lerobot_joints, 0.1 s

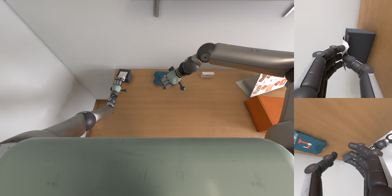R joints 90 48 -102 111 -53 -5 21, 542 -124 1083, 21 38 -90, -64 75 16, 26, tips 0 -23 145, 23 21 146, 0 21 146, -23 21 147. L joints 33 17 -87 26 54 8 80, 726 248 904, 98 -18 -1, -1 1 -100, 0, tips 0 5 143, 23 -4 145, 0 -8 147, -23 -4 145. Torso joints 913. Base. Head 0 60. Camera 122 -1 1622, 49 0 -87, 0 -100 0
{"right_j1.pos": 89.8, "right_j2.pos": 48.4, "right_j3.pos": -101.7, "right_j4.pos": 111.0, "right_j5.pos": -53.1, "right_j6.pos": -4.9, "right_j7.pos": 21.4, "right_grip.pos": 21, "right_thumb_x.pos": 0.0, "right_thumb_y.pos": -22.6, "right_thumb_z.pos": 145.0, "right_index_x.pos": 23.0, "right_index_y.pos": 21.2, "right_index_z.pos": 146.3, "right_middle_x.pos": 0.0, "right_middle_y.pos": 21.2, "right_middle_z.pos": 146.3, "right_ring_x.pos": -23.0, "right_ring_y.pos": 20.7, "right_ring_z.pos": 146.5, "left_j1.pos": 33.1, "left_j2.pos": 17.2, "left_j3.pos": -86.8, "left_j4.pos": 26.4, "left_j5.pos": 53.8, "left_j6.pos": 7.8, "left_j7.pos": 80.3, "left_grip.pos": 0, "left_thumb_x.pos": 0.0, "left_thumb_y.pos": 5.4, "left_thumb_z.pos": 143.5, "left_index_x.pos": 23.0, "left_index_y.pos": -3.8, "left_index_z.pos": 144.9, "left_middle_x.pos": 0.0, "left_middle_y.pos": -7.6, "left_middle_z.pos": 146.5, "left_ring_x.pos": -23.0, "left_ring_y.pos": -3.9, "left_ring_z.pos": 145.5, "t1.pos": 912.7, "forward.pos": 0.0, "left.pos": 0.0, "turn_left.pos": 0.0, "pan.pos": 0.1, "tilt.pos": 60.2}

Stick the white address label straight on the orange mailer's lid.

{"right_j1.pos": 89.8, "right_j2.pos": 48.4, "right_j3.pos": -101.7, "right_j4.pos": 111.0, "right_j5.pos": -53.1, "right_j6.pos": -4.9, "right_j7.pos": 21.4, "right_grip.pos": 21, "right_thumb_x.pos": 0.0, "right_thumb_y.pos": -22.9, "right_thumb_z.pos": 145.6, "right_index_x.pos": 23.0, "right_index_y.pos": 20.5, "right_index_z.pos": 145.6, "right_middle_x.pos": 0.0, "right_middle_y.pos": 20.5, "right_middle_z.pos": 145.7, "right_ring_x.pos": -23.0, "right_ring_y.pos": 21.1, "right_ring_z.pos": 146.6, "left_j1.pos": 32.7, "left_j2.pos": 19.2, "left_j3.pos": -87.8, "left_j4.pos": 30.1, "left_j5.pos": 55.3, "left_j6.pos": 6.3, "left_j7.pos": 79.4, "left_grip.pos": 0, "left_thumb_x.pos": 0.0, "left_thumb_y.pos": -3.9, "left_thumb_z.pos": 138.6, "left_index_x.pos": 23.0, "left_index_y.pos": -2.0, "left_index_z.pos": 144.5, "left_middle_x.pos": 0.0, "left_middle_y.pos": 0.8, "left_middle_z.pos": 143.4, "left_ring_x.pos": -23.0, "left_ring_y.pos": 0.0, "left_ring_z.pos": 143.7, "t1.pos": 912.6, "forward.pos": 0.1, "left.pos": 0.0, "turn_left.pos": 0.0, "pan.pos": 0.1, "tilt.pos": 60.2}
